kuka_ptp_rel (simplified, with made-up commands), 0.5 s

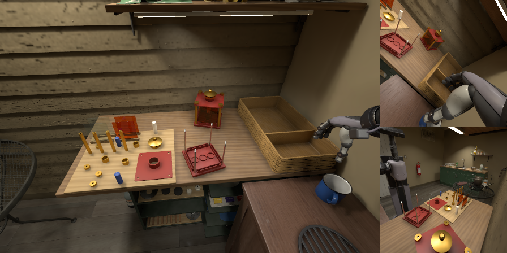R joints 140 86 70 102 89 83 -165, 455 -377 275, 0 0 -100, 100 0 0, 72, tips 13 -3 104, 18 80 105, 3 82 105, -11 82 102. Torso joints 738. Base. Camera 137 -5 594, 79 -2 -61, -2 -100 0

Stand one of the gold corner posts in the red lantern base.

PTP_REL {A1 -1.50, A2 -5.97, A3 -1.35, A4 2.26, A5 -0.01, A6 -3.13, A7 8.05}
GRIP(30.3)
SET_thumb({thumb_x 0.1, thumb_y 19.0, thumb_z 0.2})
SET_index({index_x -0.1, index_y -12.3, index_z 0.3})
SET_middle({middle_x 0.1, middle_y -18.2, middle_z 0.1})
SET_ring({ring_x 0.1, ring_y -18.4, ring_z 0.1})
